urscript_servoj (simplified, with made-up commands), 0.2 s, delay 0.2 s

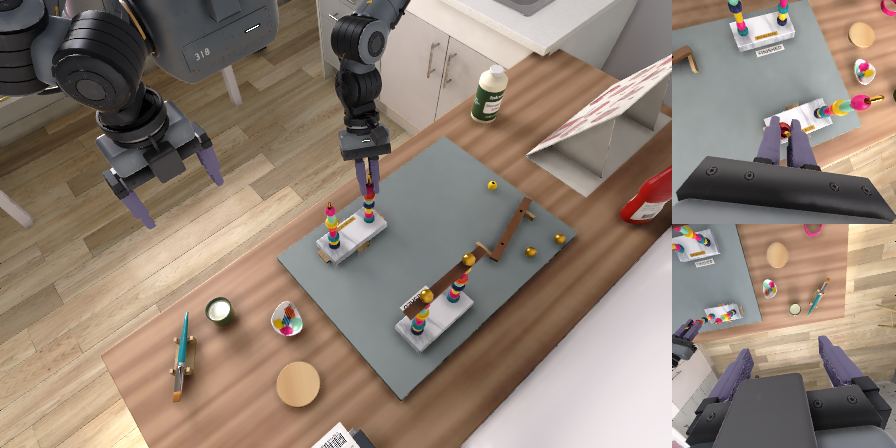R joints 148 -6 142 70 84 66 -128, 530 -313 432, 0 0 -100, 0 -100 0, 94. L joints 111 24 -111 109 -55 -10 -36, 536 21 159, 43 -25 -87, -50 -87 0, 15. Torso joints 650. Base. Camera 949 -357 894, -45 31 -84, 64 77 -6
right: servoj([2.5850, -0.1109, 2.4766, 1.2139, 1.4678, 1.1572, -2.2317])
right: rq_move(0)
left: servoj([1.9425, 0.4186, -1.9359, 1.9010, -0.9571, -0.1738, -0.6232])
left: rq_move(215)
set_torso([0.650])
set_base([0.000, 0.000, 0.0000])

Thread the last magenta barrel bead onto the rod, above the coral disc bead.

left: servoj([1.9346, 0.4184, -1.9393, 1.9003, -0.9512, -0.1839, -0.6270])
left: rq_move(178)
